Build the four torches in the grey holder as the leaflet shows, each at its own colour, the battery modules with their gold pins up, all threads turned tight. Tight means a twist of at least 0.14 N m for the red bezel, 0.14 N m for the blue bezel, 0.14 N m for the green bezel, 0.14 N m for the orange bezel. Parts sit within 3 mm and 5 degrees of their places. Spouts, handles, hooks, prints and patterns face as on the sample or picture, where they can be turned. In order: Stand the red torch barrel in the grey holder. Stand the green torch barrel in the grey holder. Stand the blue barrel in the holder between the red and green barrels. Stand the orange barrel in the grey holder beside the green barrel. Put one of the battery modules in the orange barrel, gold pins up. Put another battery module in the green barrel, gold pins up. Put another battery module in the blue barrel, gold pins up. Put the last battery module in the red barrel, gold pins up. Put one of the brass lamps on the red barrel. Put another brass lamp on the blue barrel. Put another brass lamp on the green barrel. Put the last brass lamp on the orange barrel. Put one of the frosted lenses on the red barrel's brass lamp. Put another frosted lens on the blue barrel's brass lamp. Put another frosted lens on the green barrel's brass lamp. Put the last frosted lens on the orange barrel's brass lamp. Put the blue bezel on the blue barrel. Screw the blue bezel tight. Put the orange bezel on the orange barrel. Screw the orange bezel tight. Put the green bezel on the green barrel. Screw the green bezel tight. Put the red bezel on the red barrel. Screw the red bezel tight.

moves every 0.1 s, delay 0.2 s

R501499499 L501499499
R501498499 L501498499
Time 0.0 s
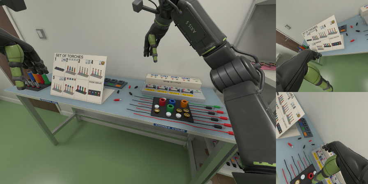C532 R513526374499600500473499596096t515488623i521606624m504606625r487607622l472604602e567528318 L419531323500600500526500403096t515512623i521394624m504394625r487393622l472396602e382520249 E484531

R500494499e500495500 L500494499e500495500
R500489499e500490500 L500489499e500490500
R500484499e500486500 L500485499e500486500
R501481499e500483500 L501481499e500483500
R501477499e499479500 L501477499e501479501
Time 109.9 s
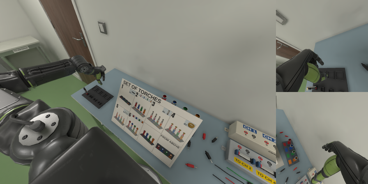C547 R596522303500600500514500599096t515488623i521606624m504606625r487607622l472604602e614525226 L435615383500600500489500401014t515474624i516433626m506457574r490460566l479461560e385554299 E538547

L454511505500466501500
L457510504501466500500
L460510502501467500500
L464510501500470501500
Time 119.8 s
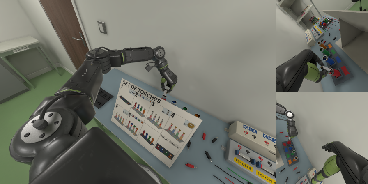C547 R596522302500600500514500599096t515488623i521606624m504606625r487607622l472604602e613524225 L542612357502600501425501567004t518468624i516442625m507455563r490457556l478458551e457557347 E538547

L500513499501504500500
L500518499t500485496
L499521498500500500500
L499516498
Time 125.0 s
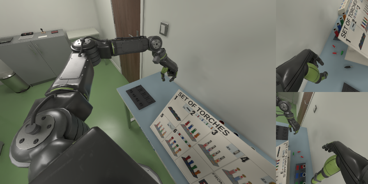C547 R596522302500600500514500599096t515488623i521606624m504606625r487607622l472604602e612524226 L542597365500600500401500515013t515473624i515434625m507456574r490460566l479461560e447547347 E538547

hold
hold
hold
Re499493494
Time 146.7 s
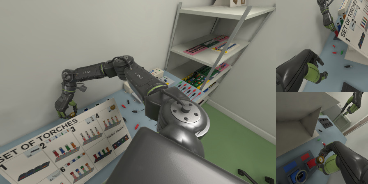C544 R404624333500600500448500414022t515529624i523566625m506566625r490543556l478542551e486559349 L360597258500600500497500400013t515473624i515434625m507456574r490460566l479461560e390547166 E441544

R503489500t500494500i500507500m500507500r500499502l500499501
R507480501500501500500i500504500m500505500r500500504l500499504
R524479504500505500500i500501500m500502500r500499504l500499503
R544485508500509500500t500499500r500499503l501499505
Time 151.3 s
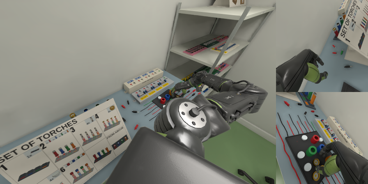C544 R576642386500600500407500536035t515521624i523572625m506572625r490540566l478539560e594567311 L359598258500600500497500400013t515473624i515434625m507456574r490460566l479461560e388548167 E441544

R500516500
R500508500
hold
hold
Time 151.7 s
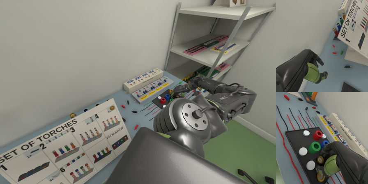C545 R576651386500600500407500536035t515521624i523572625m506572625r490540566l478539560e592572313 L359598258500600500497500400013t515473624i515434625m507456574r490460566l479461560e388548166 E441544

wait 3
Rt500505500i500496500m500495500
hold
Rt500505500i500496500m500495500
Rt500505500i500496500m500496500
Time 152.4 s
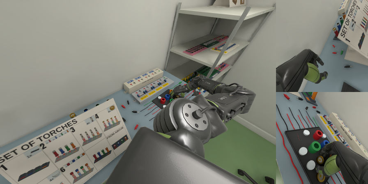C544 R576651386500600500407500536033t515522624i523571625m506571625r490540566l478539560e591572314 L359598258500600500497500400013t515473624i515434625m507456574r490460566l479461560e388548167 E441544

Rt501514496i499494498m500493497r500501499l501500499
R499498499t502526491i499488496m499488495r500500497l501500497
R499494499t503526490i498487496m499489495r500500497
R500489499t502520493m500492497r500500497l501500497
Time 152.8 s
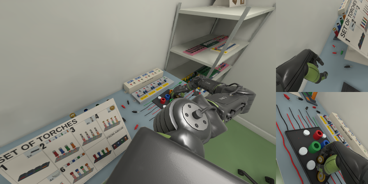C544 R576651386500600500407500536022t515528624i523566625m506564625r490540565l479539560e591572314 L359598258500600500497500400013t515473624i515434625m507456574r490460566l479461560e388548167 E441544

R500484498t502512496i498489497m500497499r500500497
R500481498t501511497l500500498
R500487499t501509498i499491498m500498500r500500497l500500498
Rt501509498m500499500l500500498
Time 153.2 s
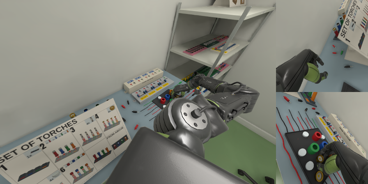C545 R576647386500600500407500536018t515531623i524567625m506562624r490540561l479539556e592569313 L359598258500600500497500400013t515473624i515434625m507456574r490460566l479461560e388548166 E441544

Rt501508498i499492498r500501497l500501498
Rt501507498i499493498m501500500l500501498
R500496499t501506498i499494498l500501498
R498487498500499500500t501505499i499494499m500501500r500501499e502497497
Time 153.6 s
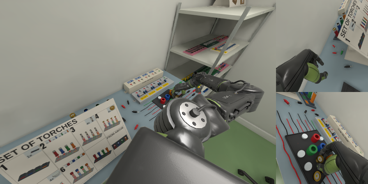C544 R576644386500600500407500536019t515530624i524567625m506562624r490540558l479540553e593568312 L359598258500600500497500400013t515473624i515434625m507456574r490460566l479461560e388548167 E441544

R494477497500498500500t501506499l500501499
R479474494500496500500t502508498i499493498m500499499r500502499
R463476491500493500500m500498500
R450486488500491500500t502509498
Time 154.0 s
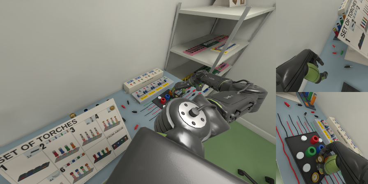C545 R575639386500600500406500535021t515529624i524567625m506563624r490541557l478541552e594565311 L359598258500600500497500400013t515473624i515434625m507456574r490460566l479461560e388548166 E441544

R443497486500490500500i498492498m500498500e498494506
R439500484500489500500e496498509
R440497482500490500500e495496511
R440493481500490501500t502508498i499493498
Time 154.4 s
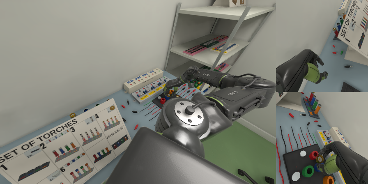C544 R554633382500600500403500523020t515530624i524566625m506563625r490543556l478542551e595559312 L359598258500600500497500400013t515473624i515434625m507456574r490460566l479461560e388548167 E441544

R442490481500491501500
R442487480500491500500i499493499m500499500
R442487480500491500500t501507499e485494524
R442487481500490500500e481499527
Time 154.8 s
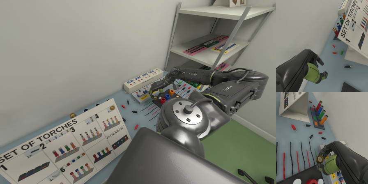C544 R527631374500600500400500507020t515529624i523566625m506562625r490543556l478542551e591556318 L359598258500600500497500400013t515473624i515434625m507456574r490460566l479461560e388548167 E441544

R442487483500490501500t501506499i499495499m501500500e477500530
R442487483500490501500t501505499m500501500r499500501l501500501e472500532
R441487483500489500500t500503499i500497499m500502500r500499502l501499502
R441487484501488500500m500501500r500499503
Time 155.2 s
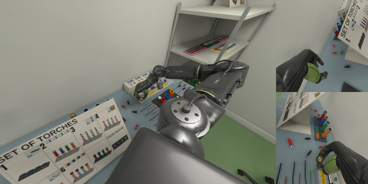C544 R501626367500600500400500493020t515529624i523566626m506562625r490543556l478542551e583554330 L359598258500600500497500400013t515473624i515434625m507456574r490460566l479461560e389548167 E441544

R442488484500488500500l500499502
R441487483500488501500i499496499m500498499r500500502
R441487484500489501500t501505499i499495499
R441489483501490500500t501506499r500500499
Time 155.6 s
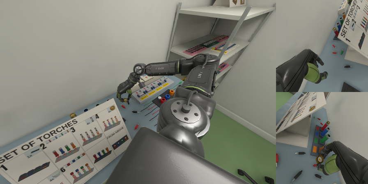C545 R475621360501600500403501475022t515528624i524567625m506564625r490542559l479540553e566555345 L359598258500600500497500400013t515473624i515434625m507456574r490460566l479461560e389548166 E441544

R442492482501491500500t502508498i499494498m500498499l500501499
R441494481500492501500t502507499i500495499m500498500r500501498l500501498e440498515
R442496481500494501500
R444499481501495501500t501509498i499494499r500501498
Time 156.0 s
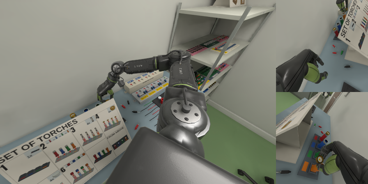C545 R448617353501600500408501460021t515529624i523566625m506563624r490542559l478540554e542556356 L359598258500600500497500400013t515473624i515434625m507456574r490460566l479461560e389548166 E441544

R450504482501496500500t501508498l501501499
R465508487t501506498i499495498
R481510492500499501500t501504499i499496499m500500499r499500500l501500500
R494507497t500503499i500497499m500501500r500499502l500499502
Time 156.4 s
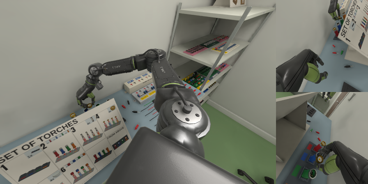C545 R424618345501600500412501452020t515529624i524567626m506563625r490543557l478541552e518555358 L360598258500600500497500400013t515473624i515434625m507456574r490460566l479461560e389548166 E441544

Ri499496499r500499503
Rt501505499i499495499m500499500
Rt501506499i499494499r499500500
Rt501507498m500498499r500500499l500500499
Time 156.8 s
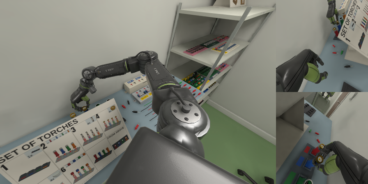C545 R418621343500600500413500452021t515528624i524567625m506564625r490542559l478541553e512557357 L360598258500600500497500400013t515473624i515434625m507456574r490460566l479461560e389548166 E441544

Rr500501498
Rt501506499m500499500
R502499499
hold
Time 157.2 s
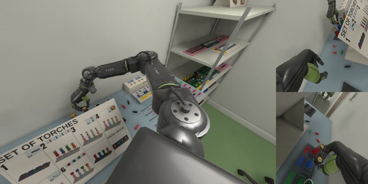C545 R418621343500600500413500452021t515529624i523566626m506563624r490542558l478541553e512557358 L360598258500600500497500400013t515473624i515434625m507456574r490460566l479461560e389548166 E441544

hold
Rt501505499i500496499r500499500
Rt501504499i500497499m500501500r500499501l501500501
R501501500r500499502
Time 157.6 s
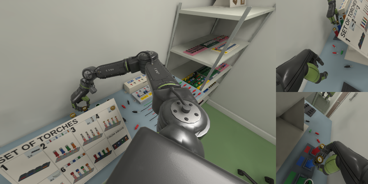C545 R418621343500600500413500452021t515528624i524566626m506563625r490543558l478541553e512557358 L360598258500600500497500400013t515473624i515434625m507456574r490460566l479461560e389548166 E441544

R501505501498500499500l501499502
R500507501498500498500i499496499m500499500
R500507500
R501504499t501505499i499495499m500498499
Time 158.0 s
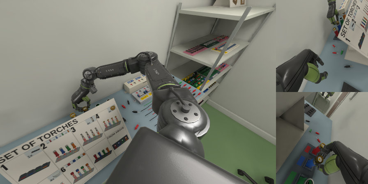C545 R418623344501600498412500452021t515529624i524567626m506564625r490541560l479540554e512558357 L360598258500600500497500400013t515473624i515434625m507456574r490460566l479461560e389548166 E441544

Rl500501499
hold
hold
Rt501502499i500498499m500499500
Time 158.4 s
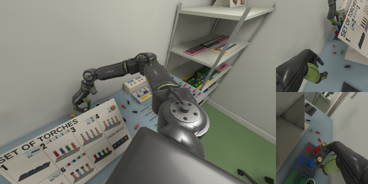C545 R418624344502600498413501452021t515528624i524566626m506563624r490541560l479541554e511559357 L360598258500600500497500400013t515473624i515434625m507456574r490460566l479461560e389548166 E441544

Rt501500500i500500499m500500501l500499501
Rt500498500i500502500m500502500
R501497499t500496500i500504500m500505500
R502488500t499494500i500506500m500507500r500500502l501500501
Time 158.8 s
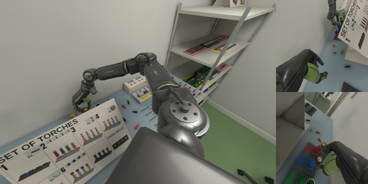C545 R418624344502600498413501452022t516527624i524567625m506563625r490541560l478540554e511559357 L360598258500600500497500400013t515473624i515434625m507456574r490460566l479461560e389548166 E441544

R506480501500498500500i500504500m500506500l501499502
R522481505500493500500t500498500i500501500m500504500r500500503l501499503
R540486510500487500500
R553495514500482501500r500500502l500500502
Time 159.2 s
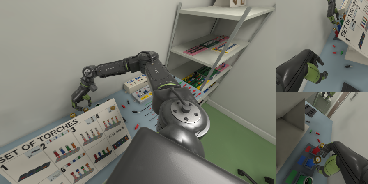C545 R420619344502600498414501449034t515522624i524572625m506570625r490541562l479539556e512557358 L360598258500600500497500400013t515473624i515434625m507456574r490460566l479461560e390548166 E441544

R560503515499479501500r500500502l500500502
R562507515499478500500
R561507514500477500500r500499501
R562507513500476500500r500499501
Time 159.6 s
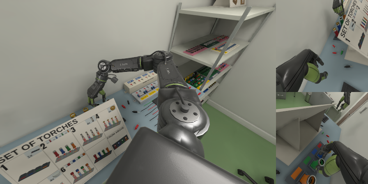C545 R443618351501600499431500428035t515522624i524572625m506571625r490541564l479539559e528557358 L360598258500600500497500400013t515473624i515434625m507456574r490460566l479461560e389548166 E441544

R562507511500475499500r500499501
R563508510500475499500
R562511508499475500500
R563514506499476500500
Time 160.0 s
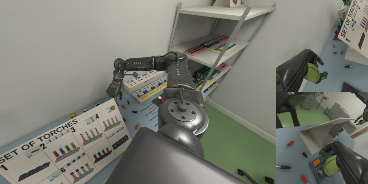C545 R471622356501600500461501408035t515522624i524572625m506571625r490540566l479539559e543558356 L359598258500600500497500400013t515473624i515434625m507456574r490460566l479461560e389548166 E441544

R562517505500477499500
R561520504500478499500
R560521504500478499500
R560521504500477500500
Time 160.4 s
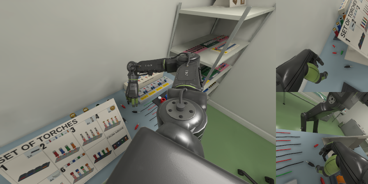C545 R497629359501600501496501400035t515522624i524572625m506571625r490540566l479539559e555557351 L359598258500600500497500400013t515473624i515434625m507456574r490460566l479461560e389548166 E441544

R560520505500474500500
R560516506500470500500
R560512509500467500500e518497489 Le499500501
R561508512500465500500
